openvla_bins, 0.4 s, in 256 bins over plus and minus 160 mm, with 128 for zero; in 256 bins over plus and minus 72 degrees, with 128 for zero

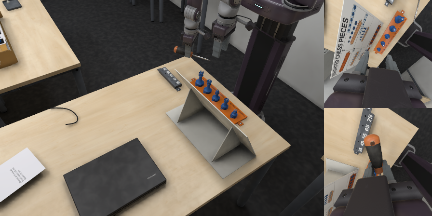R 140 -288 1299, 0 66 75, 39 -69 61, 28. L 233 -231 995, 1 66 75, 62 -59 52, 50. Base. Camera 942, 0 -67 -75

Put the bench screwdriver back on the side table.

129 119 178 128 177 183 3 128 128 128 128 128 128 137 128 128 128
